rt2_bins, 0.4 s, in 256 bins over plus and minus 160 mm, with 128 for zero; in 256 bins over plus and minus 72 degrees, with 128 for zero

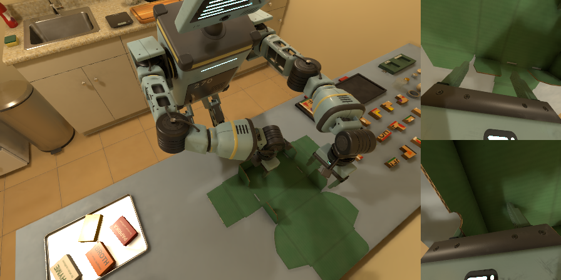R 533 -34 876, -3 0 -100, 100 -1 -3, 69. L 686 117 933, 0 1 -100, -100 0 0, 92. Base. Camera 747 -371 1584, -50 27 -82, 50 87 -2

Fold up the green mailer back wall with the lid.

0 128 128 128 128 128 128 94 128 128 110 128 128 128 42 128 128 128
